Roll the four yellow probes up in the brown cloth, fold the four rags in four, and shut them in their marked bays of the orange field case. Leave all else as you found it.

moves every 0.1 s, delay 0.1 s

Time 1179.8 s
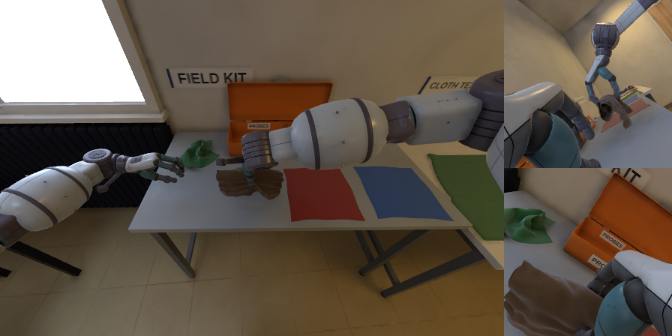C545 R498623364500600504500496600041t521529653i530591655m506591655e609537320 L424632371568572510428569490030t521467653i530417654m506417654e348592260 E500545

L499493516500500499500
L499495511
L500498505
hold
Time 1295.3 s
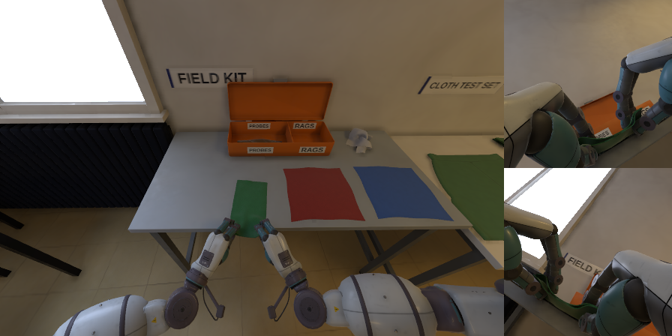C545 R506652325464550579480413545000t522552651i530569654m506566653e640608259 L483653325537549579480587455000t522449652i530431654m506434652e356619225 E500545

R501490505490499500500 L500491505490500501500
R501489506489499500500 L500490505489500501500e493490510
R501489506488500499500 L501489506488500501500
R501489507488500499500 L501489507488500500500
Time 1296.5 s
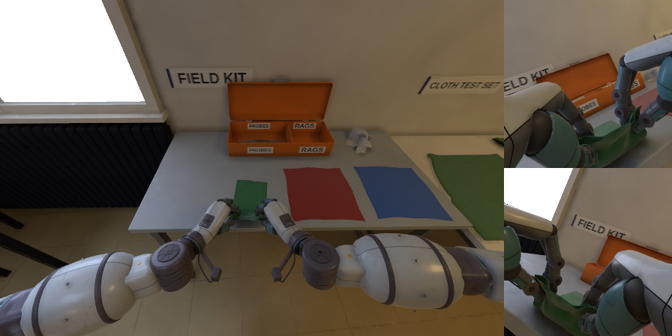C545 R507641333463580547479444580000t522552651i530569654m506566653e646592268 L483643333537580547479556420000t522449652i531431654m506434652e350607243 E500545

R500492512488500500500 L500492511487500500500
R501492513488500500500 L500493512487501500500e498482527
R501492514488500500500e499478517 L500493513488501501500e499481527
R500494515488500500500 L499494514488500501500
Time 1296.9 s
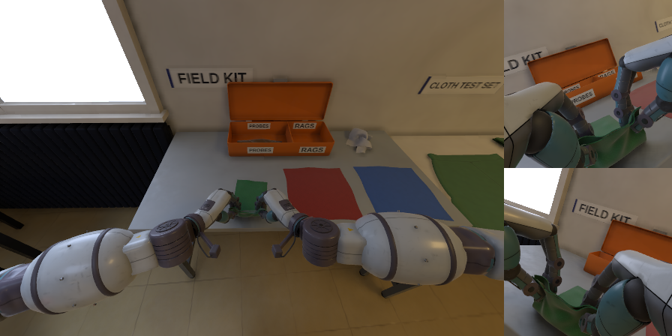C545 R507638337463587532479458588000t522552651i530569654m506566653e646585274 L483640337537587532479542412000t522449652i531431654m506434652e349601253 E500545

R500494515488500500500 L500495514488500500500
R500496515488500500500 L500496515488500500500
R501495516488500500500 L500496516488500500500
R500495516488500500500 L500495515488500500500
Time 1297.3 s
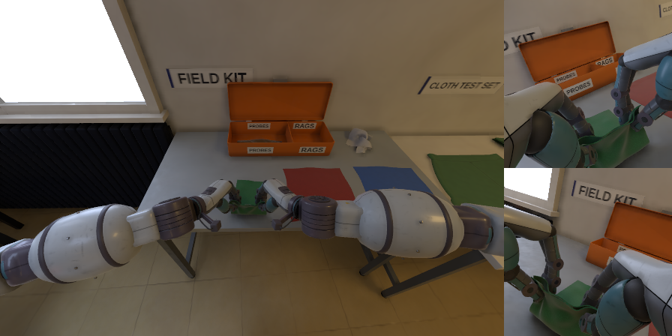C545 R507637343463591517479474594000t522552651i530569654m506566653e645578280 L483638343537591518479527406000t522449652i531431654m506434652e350595262 E500545

R501495516488500499500 L499496515488500500500
R500496515488500500500 L499496515488500500500
R500497515488500500500e494480516 L500497515488500500500
R500498516488500500500 L500498515488500500500
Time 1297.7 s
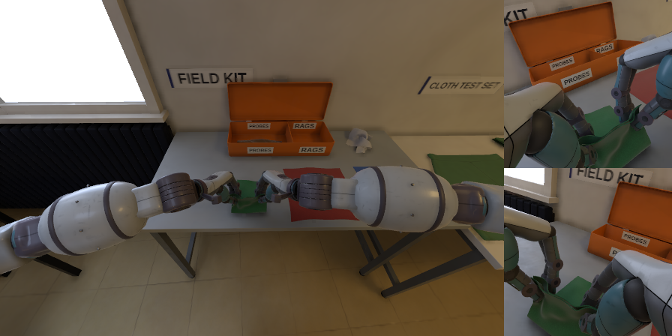C545 R507636348463593501479490597000t522552651i530569654m506566653e643571286 L483637348537593502479510403000t522449652i531431654m506434652e352591270 E500545

R500499516488500500500 L500500516488500501500e507488521
R501501516488500500500 L500501516488500501500
R501502516488500500500 L500501515488500500500
R501502516488500500500 L499502515488500500500
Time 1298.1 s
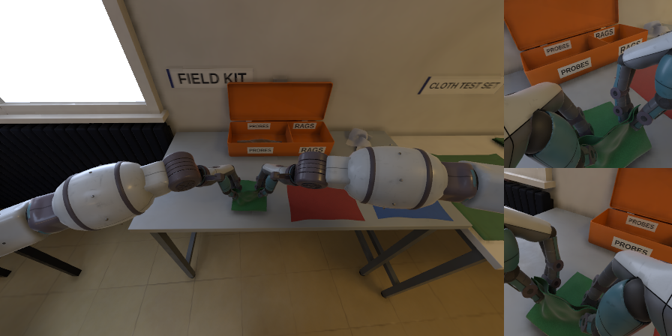C545 R507636354463592485479507597000t522552651i530569654m506566652e640564293 L484637354536592486479493402000t522449652i531431654m506434652e356587279 E500545

R500501516489500499500 L499503515488500500500
R500502515489500499500 L500502516488500500500
R500503515488500500500 L500503516488500500500
R500504516488500500500 L500502515488500500500
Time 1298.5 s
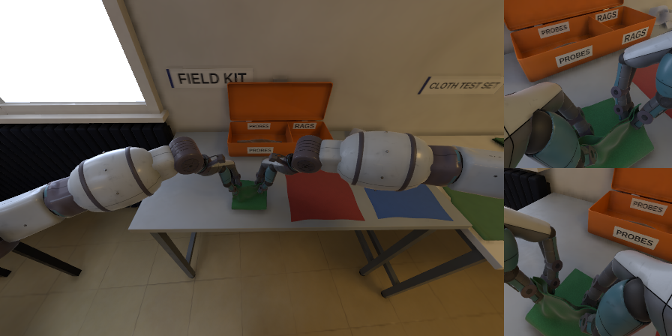C545 R507637359464588470479523595000t522552651i530569654m506566652e636560298 L484638360537588470479477405000t522449652i531431654m506434652e360585285 E500545

R501503516489501500500 L500504514488500500500
R501504515489501500500e486497514 L500504515489500500500
R500506514488500500500 L500505514489500500500
R500507514488500500500 L500506513488500500500e515498516
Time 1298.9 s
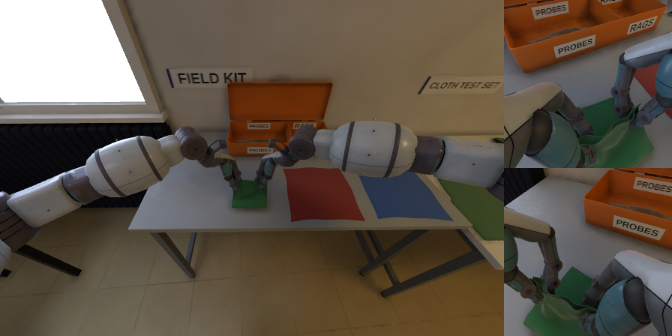C545 R507638365463582456479539590000t522552651i530569654m506566652e630559303 L484639365537582456479461410000t522449652i531431654m506434652e366585292 E500545

R500507513489500499500 L500506513488500501500
R501508513489500499500 L500507513489501501500
R501510512488500500500 L500510512489500500500
R500510513489500500500 L499510513489500500500
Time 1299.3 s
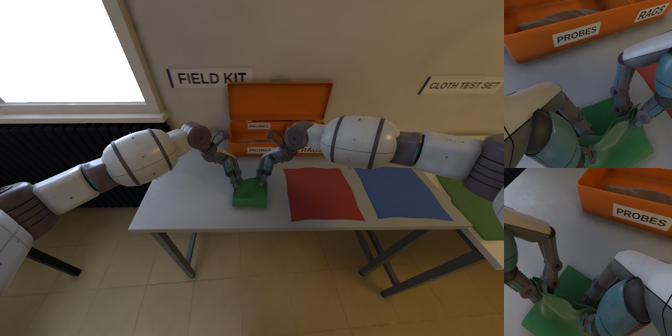C545 R507641369463573442479554582000t522552651i530569654m506566652e624561309 L483642369537573443478447418000t522449652i531431654m506434652e372585298 E500545

R500510513490500500500 L499510513490500500500
R500510512492500500500 L500510512491500501500
R500508509494500500500 L500508509494500501500
R501505506496500500500 L501505506496500500500
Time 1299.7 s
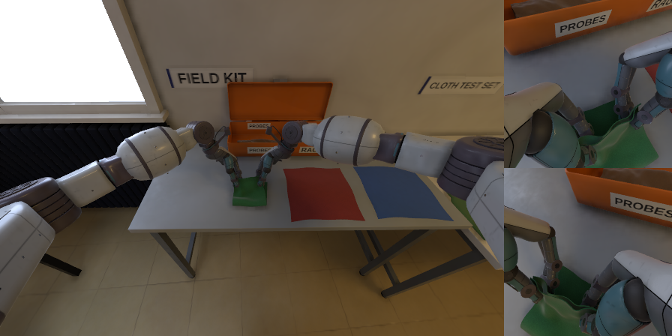C545 R507645374463564432478565573000t522552651i530569654m506566652e615566313 L484645374537564432479435427000t522449652i531431654m506434652e381587304 E500545

hold
hold
hold
R500500500
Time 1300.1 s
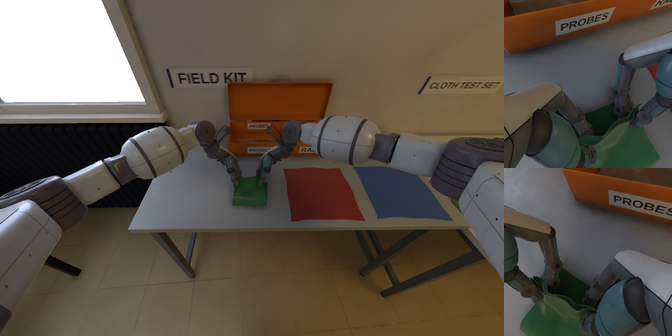C545 R507645374463562431478566572000t522552651i530569654m506566652e614566314 L484646375537563431479434428000t522449652i531431654m506434652e383588305 E500545

hold
R502500501 L501500502
R503500500 L503500503
R504500500 L504500504
R504500500 L504500503
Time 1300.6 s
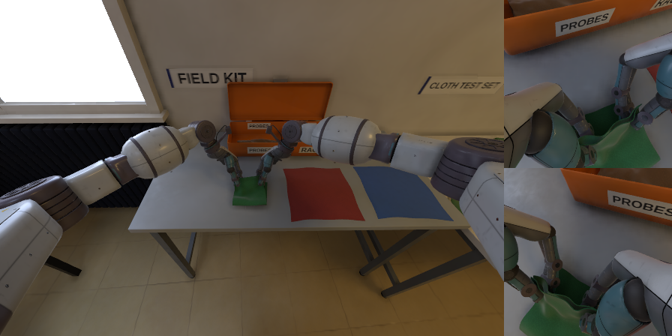C545 R508645375463563431478566572000t522552651i530569654m506566652e615566314 L484646376537563431479434428000t522449652i531431654m506434652e384588306 E500545

R504500500 L503500503
R504500500 L503500503
R504500500 L503501504
R504500500 L503500503
